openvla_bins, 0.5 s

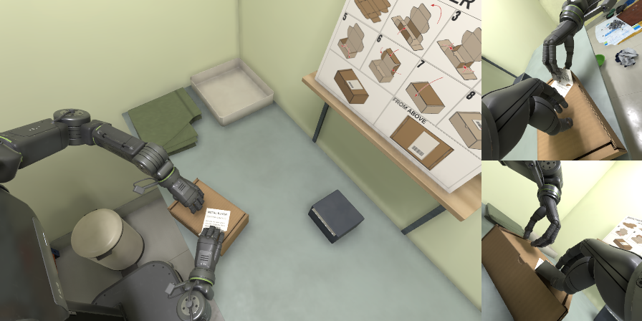R -90 219 760, 11 -15 98, 9 -98 -16, 15, tips 13 25 105, 18 53 105, 3 53 105, -10 50 101, -23 55 92. L -158 144 809, 5 56 83, -84 -42 33, 17, tips 12 -25 104, 18 -55 105, 3 -54 105, -11 -55 103, -23 -56 92. Base. Camera 1650, -2 -55 -84

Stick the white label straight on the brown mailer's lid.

128 128 128 128 128 128 47 128 128 128 128 128 128 128 128 128 128 129 128 128 128 128 127 133 137 128 126 127 56 128 128 128 128 128 128 128 128 128 128 128 128 128 128 128 128 128 128
